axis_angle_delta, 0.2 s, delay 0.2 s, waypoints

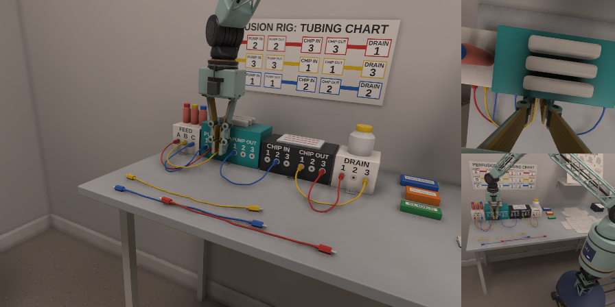R 792 -540 57, 0 0 -100, -100 -1 0, 11. Base. Camera 357 259 343, 42 -85 -32, -89 -46 6

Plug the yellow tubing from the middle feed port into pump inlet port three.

position: -0.1 0.0 0.0; rotation: -0.07 0.63 -0.78 0.2; gripper: 0.0
base: 0.0 0.0 0.0
